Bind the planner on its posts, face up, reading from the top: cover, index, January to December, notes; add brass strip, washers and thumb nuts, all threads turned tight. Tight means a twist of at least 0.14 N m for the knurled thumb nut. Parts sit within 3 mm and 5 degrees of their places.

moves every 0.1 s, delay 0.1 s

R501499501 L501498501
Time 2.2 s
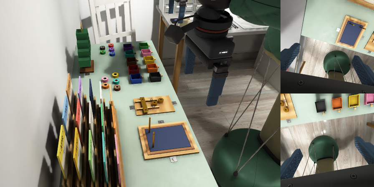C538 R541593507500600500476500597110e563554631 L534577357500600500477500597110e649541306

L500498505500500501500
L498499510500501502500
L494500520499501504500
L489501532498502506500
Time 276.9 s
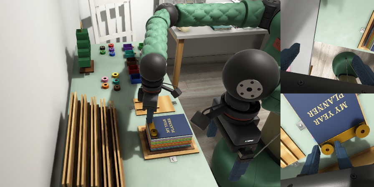C538 R511648405500600500497500400032e535597530 L547608333500600500484500599110e666579300

R501499501500446500500
R501498501500446500500
R501498502500445500500
R501498502500444500500
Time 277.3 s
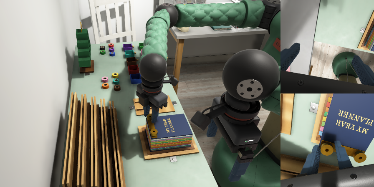C538 R511649405500600500570500428032e535598530 L547608333500600500484500599110e666579300

R500498501500445500500
R500498501500444500500
R501498501500445500500
R501498501500446499500
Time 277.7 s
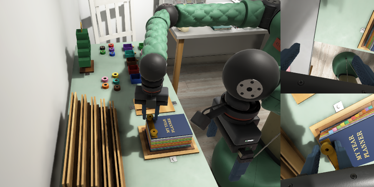C538 R511649405499600500600501503032e535598530 L547608333500600500485500599110e666579300

R501498501500444499500
R501499501499444500500
R501499501499444500500
R501498502500445500500
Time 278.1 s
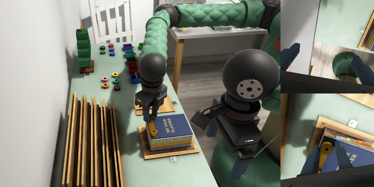C538 R511649405500600500566500575032e535598530 L547608333500600500485500599110e666579300

R501498501500446500500
R501498501500446500500
R501498501500444500500
R500498501500445500500
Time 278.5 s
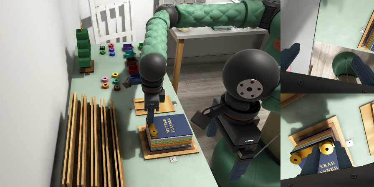C538 R511649405500600500491500600032e535599530 L547608333500600500485500599110e666579300

R500498501500445500500
R501499502500445500500
R501499502500452500484
R501498501500490500500
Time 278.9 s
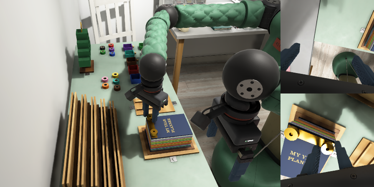C538 R511649405500600500421500561032e535599530 L547608333500600500484500599110e666579300

R501498501500532501500
R501498501500551501500
R501498501499556500500
R501498501499556500500
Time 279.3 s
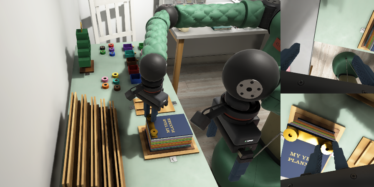C538 R511649405500600500437500578023e535599530 L547608333500600500485500599110e666579300

R501498501500556500504
R501498501500556500500
R501498502500555500500
R501498502500555500500
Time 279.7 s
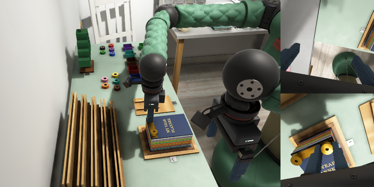C538 R511649405500600500515500599023e535599530 L547608333500600500484500599110e666579300

R501498502500554500500
R501498502500554500500
R501498502500556500500
R501498502500555500500
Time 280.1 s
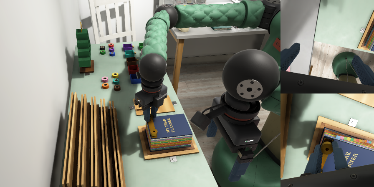C538 R511649405500600500582500557023e535599530 L547608333500600500484500599110e666579300

R501498502500555500500
R502498502500555500500
R502498502500555500500
R502498502500556500500
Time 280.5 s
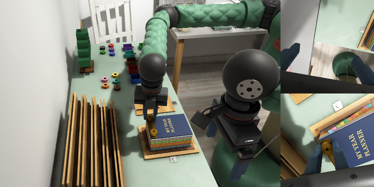C538 R511649405500600500598500480023e535599530 L547608333500600500484500599110e666579300

R502498502500555500500
R502498502500555500500
R502498502500555500500e501499491
R502498501500554500500
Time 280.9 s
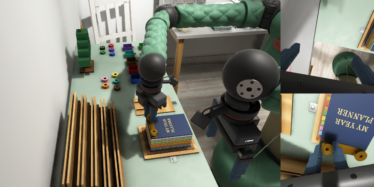C538 R511649405500600500551500414023e535599530 L547608333500600500485500599110e666579300

R502498501500555500500
R502498501500555500500
R502498501500556500500
R502498501500555500500
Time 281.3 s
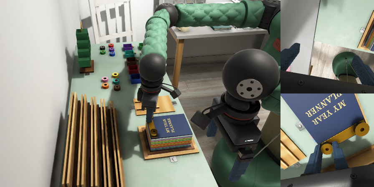C538 R511649405500600500472500404023e535597530 L547607334500600500485500599110e666579300

R502498501500556500500
R502498501500554500500
R502498501500551500500
R502498501500533500500
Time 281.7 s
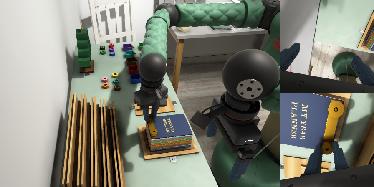C538 R511649405500600500411500454023e535597530 L547608333500600500485500599110e666579300

hold
hold
hold
R502498500500477500510
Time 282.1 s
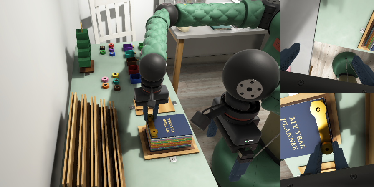C538 R511649405500600500402500482023e535597530 L547608333500600500484500599110e666579300

R502498500500454500509
R502498501500445500500
R502498501500445500500
R501499501500445500500
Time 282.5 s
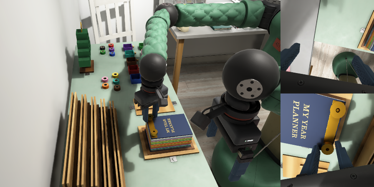C538 R511649405500600500424500434033e535597530 L547608333500600500485500599110e666579300

R500499501500445500500
R500499501500445500500
R501498501500444500500
R501498501500444500500
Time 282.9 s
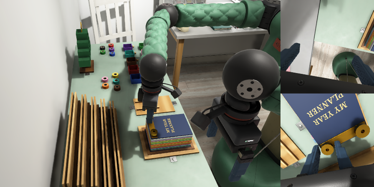C538 R511649405500600500495500400032e535598530 L547608333500600500484500599110e666579300

R501498501500446500500
R501499501500446500500
R501498501500444500500
R501498502500444500500
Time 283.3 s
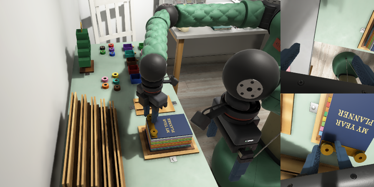C538 R511649405500600500570500428032e535598530 L547608333500600500484500599110e666579300

R501498502500445500500
R500499501500445500500
R501498501500446500500
R501498501500446499500
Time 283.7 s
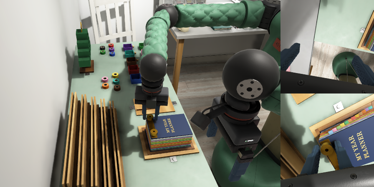C538 R511649405499600500600501503032e535598530 L547608333500600500484500599110e666579300

R501498501500445499500
R501498501500445500500
R501498501499445500500
R500498502499444500500
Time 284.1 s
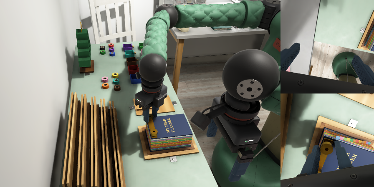C538 R511649405500600500567500574032e535598530 L547608333500600500484500599110e666579300

R500499502500445500500
R501499501500445500500
R501498500500445500500
R501498501500445500500
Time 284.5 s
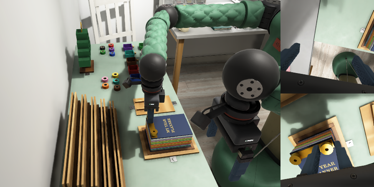C538 R511649405500600500480500598032e535599530 L547608333500600500485500599110e666579300

R501498502500445501500
R501499502500444500500
R501498501500453500484
R501498501500490500500
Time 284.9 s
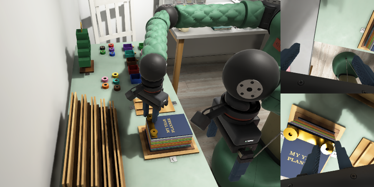C538 R511649405500600500421500562032e535599530 L547608333500600500484500599110e666579300

R501498501500531500500
R501499501500552500500
R501499501500555500500
R501499501500554500500
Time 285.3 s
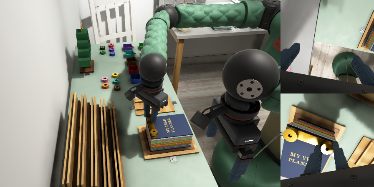C538 R511649405500600500439500579024e535599530 L547608333500600500485500599110e666579300

R501499501500555500500
R501499501500555500500
R501499502500556500500
R501499502500555500500
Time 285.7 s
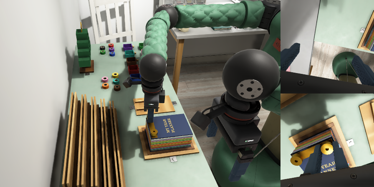C538 R511649405500600500515500599024e535599530 L547608333500600500484500599110e666579300

R501499502500555500500
R501499502500555500500
R501499502500555500500
R501499502500554500500
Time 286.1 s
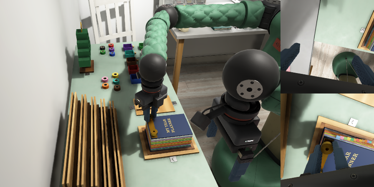C538 R511649405500600500583500556024e535599530 L547608333500600500484500599110e666579300

R501499502500556500500
R502499502500555500500
R502499502500555500500
R502499502500554500500
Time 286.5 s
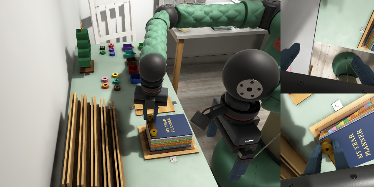C538 R511649405500600500598500478024e535599530 L547608333500600500484500599110e666579300

R502499501500556500500
R501498501500556500500e501501491
R501498501500555500504
R501498501500555500500
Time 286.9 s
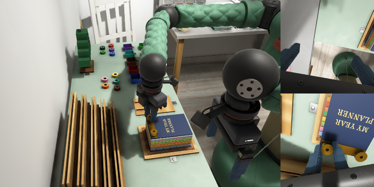C538 R511649405500600500551500414023e535599530 L547608334500600500485500599110e666578300

R501498501500555500500
R501498501500555500500
R501498501500556500500
R501498501500555500500
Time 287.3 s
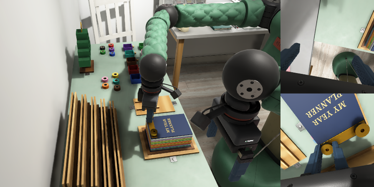C538 R511649405500600500472500404023e535598530 L547608333500600500484500599110e667578300

R501498501500554500500
R501498501499555500500
R501498502499552500500e501501494 Le493501502
R501498502500533500500
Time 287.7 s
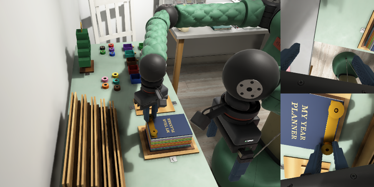C538 R511649405500600500411500454023e535598530 L547608333500600500485500599110e667578300

hold
hold
R502498501500500500500
hold
hold
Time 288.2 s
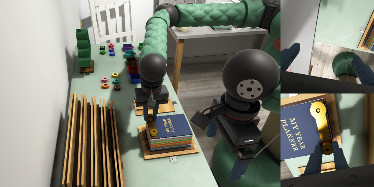C538 R511649405500600500402500482023e535597530 L547608333500600500485500599110e667578300

R501498501500500500500
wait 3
R501498502500479500510
R502498502500458500509
R502498502500448500500
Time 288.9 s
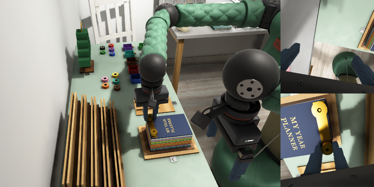C538 R511649405500600500404500471023e535598530 L547608333500600500485500599110e667578300

R501499501500446500500
R500499501500445500500
R500499501500445500500
R501498501500445500500
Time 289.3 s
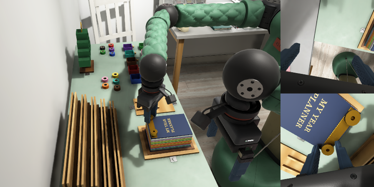C538 R511649405500600500453500412033e535598530 L547608333500600500484500599110e667578300

R501498501500444500500
R501498501499445500500
R501498501499445500500
R500498502500446500500
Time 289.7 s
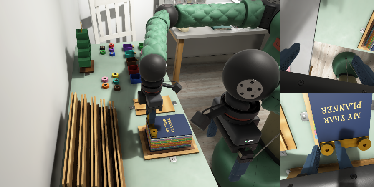C538 R511649405500600500533500406032e535598530 L547608333500600500485500599110e667578300

R500498501500445501500
R501498501500445500500
R501498501500445500500
R501498501500445500500
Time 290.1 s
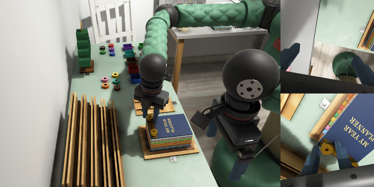C538 R511649405500600500591500459032e535598530 L547608333500600500485500599110e667578300

R501499502500446500500
R501499501500445500500
R501498501499444500500
R501498501500445500500
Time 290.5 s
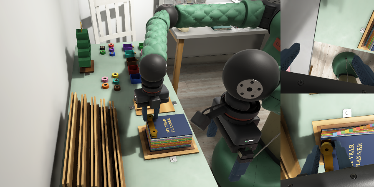C538 R511649405500600500592500539032e535598530 L547608333500600500484500599110e667578300

R501498502500445500500
R501498501500446500500
R501498501500446500500
R501499501500445500500
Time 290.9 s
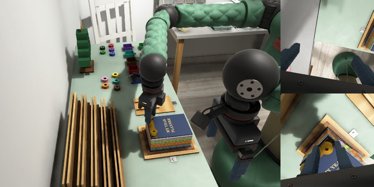C538 R511649405500600500535500594032e535599530 L547608333500600500484500599110e667578300

R501499501500444500500
R500498501500446500500
R501498501500446500500
R501498501500446500500
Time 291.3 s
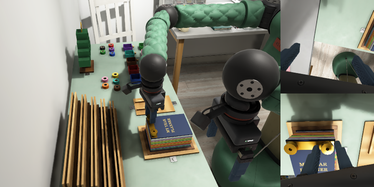C538 R511649405500600500455500589032e535599530 L547608333500600500484500599110e667578300

R501498502500449500484
R501498502500482500500
R501499501500524500500
R501499501500549500500
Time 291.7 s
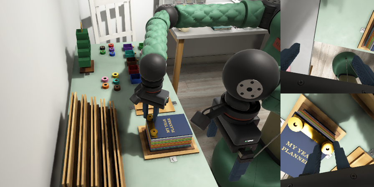C538 R511649405500600500412500548023e535599530 L547608333500600500484500599110e667578300

R501499501500555500500
R501499501500556500500
R501499501500556500504
R501499501500556500500
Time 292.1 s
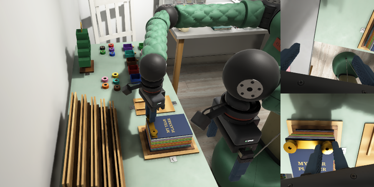C538 R511649405500600500470500595023e535599530 L547608333500600500484500599110e667578300

R501499501500556500500
R501499502500555500500
R501499502500555500500
R501499502500556500500
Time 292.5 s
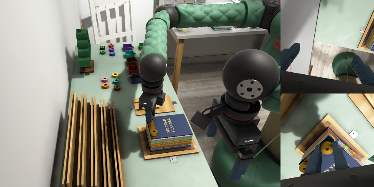C538 R511649405500600500549500587023e535599530 L547608333500600500484500599110e667578300

R501499502500555500500
R501499502500544500500
R501499502500528500500
R501499502500520500500
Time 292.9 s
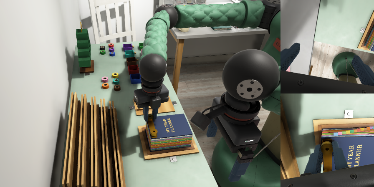C538 R511649405500600500595500530023e535599530 L547608333500600500484500599110e667578300

R502499502500518500500
R502499502500518500500
R502499502500519500500
R502499502500530500500
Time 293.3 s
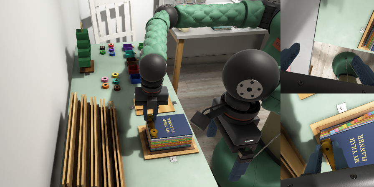C538 R511649405500600500600500501023e535599530 L547608333500600500484500599110e667578300

R502499502500544500500
R502499502500553500500
R502499502500554500500
R502499502500554500500
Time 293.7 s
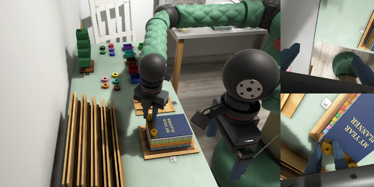C538 R511649405500600500583500444023e535599530 L547608333500600500485500599110e667578300

R502499502500555500500e501502492
R502499502500556500500
R503499501500554500500
R503499501500542499500
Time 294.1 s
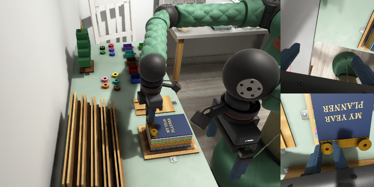C538 R511649405499600500517500401023e535598530 L547607333500600500485500599110e667577300

R503499501499529499500
R503499501500520500500
R503499501500518500500
R503499501500518499500
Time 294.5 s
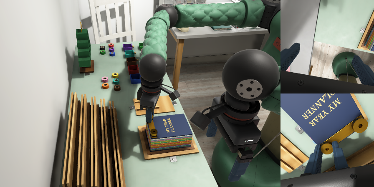C538 R511649405499600500468500405023e535598530 L547608333500600500485500599110e667577300

R503499501500519499500
R503499501499530499500
R502499501499545500500
R502499501500553500500
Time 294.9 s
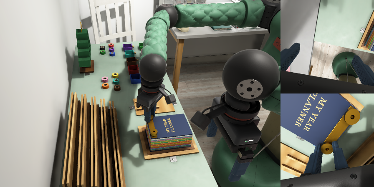C538 R511649405500600500438500421023e535598530 L547608333500600500485500599110e667578300

R502499500500553500500
R502499500500536500500
R502499500500516500500
hold
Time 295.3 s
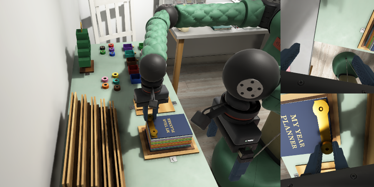C538 R511649405500600500402500479023e535599530 L547607334500600500485500599110e667578300

hold
R501498501500500500500
hold
hold
hold
R501498501500500500500
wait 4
R501498501499480500510
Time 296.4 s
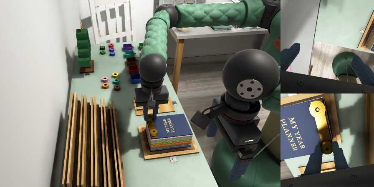C538 R511649405500600500402500483023e535598530 L547608333500600500484500599110e667578300

R502499501499461500509
R502499501500451500500
R501499501500449500500
R501498501500448500500
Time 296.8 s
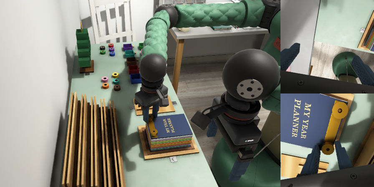C538 R511649405500600500426500432032e535599530 L547607333500600500484500599110e667577300

R501498501500448500500
R501498501500447500500
R500499501500448500500
R500499501500447500500
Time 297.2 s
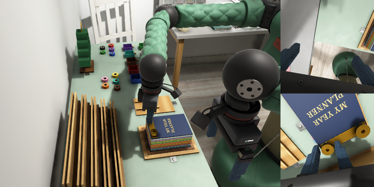C538 R511649405500600500494500400032e535599530 L547608333500600500484500599110e667577300

R501498501500446500500
R501498501500447500500
R501498501500448500500
R501498502499448500500
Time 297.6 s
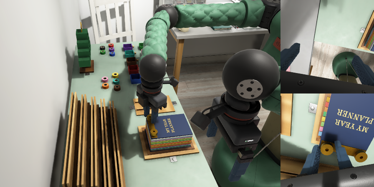C538 R511649405500600500567500425032e535599530 L547608333500600500485500599110e667577300

R501498502499447500500
R500499502500447500500
R501499501500447500500
R501498501500447500500
